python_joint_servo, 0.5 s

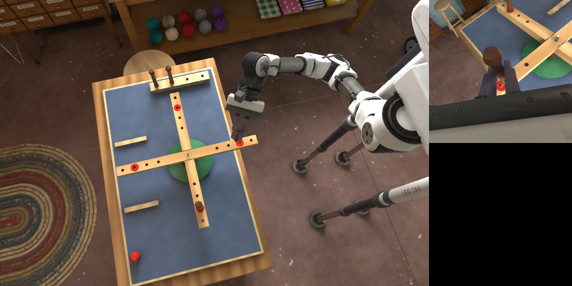R joints 102 58 -71 123 -71 82 -42, 615 -129 162, 40 71 -58, 87 -49 0, 13. Torso joints 637. Base. Camera 756 177 1062, -7 -31 -95, -97 22 0
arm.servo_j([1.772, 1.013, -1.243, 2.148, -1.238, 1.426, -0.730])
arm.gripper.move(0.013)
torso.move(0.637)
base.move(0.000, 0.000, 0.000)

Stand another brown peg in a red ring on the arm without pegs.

arm.servo_j([1.803, 0.999, -1.257, 2.182, -1.243, 1.429, -0.723])
arm.gripper.move(0.000)
